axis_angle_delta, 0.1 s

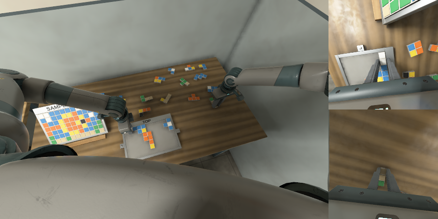R 598 -248 17, 0 0 -100, -49 87 0, 23. L 356 241 31, 0 0 -100, 91 41 0, 30. Base. Head 9 62. Camera 120 10 770, 47 7 -88, 15 -99 0

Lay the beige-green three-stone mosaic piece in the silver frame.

right position: 0.0 0.0 0.8; gripper: 0.0
left position: 0.0 0.0 0.8; rotation: 0.14 -0.64 -0.76 0.3
base: 0.0 0.0 0.0
